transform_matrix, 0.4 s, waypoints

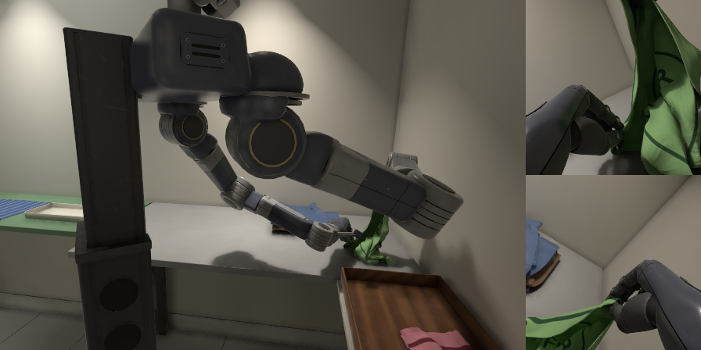R 696 22 980, 28 25 -93, 69 62 37, 0, tips 14 50 119, 18 58 126, 4 56 124, -12 52 122, -27 54 109. L 630 94 825, 65 12 -75, -61 -51 -61, 0, tips 14 -42 124, 22 -51 126, 4 -48 125, -13 -49 122, -28 -52 109. Base. Camera -138 -583 1259, 50 84 -21, 86 -51 2
right matrix: -0.671 0.688 0.276 0.696 0.741 0.624 0.247 0.022 -0.002 0.370 -0.929 0.980; gripper: 0.000; thumb: 0.014 0.050 0.119; index: 0.018 0.058 0.126; middle: 0.004 0.056 0.124; ring: -0.012 0.052 0.122; little: -0.027 0.054 0.109
left matrix: 0.459 -0.606 0.649 0.630 -0.850 -0.513 0.122 0.094 0.259 -0.608 -0.751 0.825; gripper: 0.000; thumb: 0.014 -0.042 0.124; index: 0.022 -0.051 0.126; middle: 0.004 -0.048 0.125; ring: -0.013 -0.049 0.122; little: -0.028 -0.052 0.109
base: 0.000 0.000 0.000

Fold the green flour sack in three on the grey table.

right matrix: -0.671 0.686 0.281 0.696 0.741 0.620 0.257 0.022 0.002 0.381 -0.925 0.980; thumb: 0.019 0.070 0.107; index: 0.020 0.036 0.116; middle: 0.004 0.049 0.121; ring: -0.012 0.053 0.122
left matrix: 0.477 -0.584 0.657 0.623 -0.852 -0.492 0.181 0.089 0.217 -0.646 -0.732 0.823; gripper: 0.017; thumb: 0.015 -0.029 0.124; index: 0.020 -0.064 0.125; middle: 0.004 -0.063 0.126; ring: -0.013 -0.061 0.121; little: -0.027 -0.064 0.109
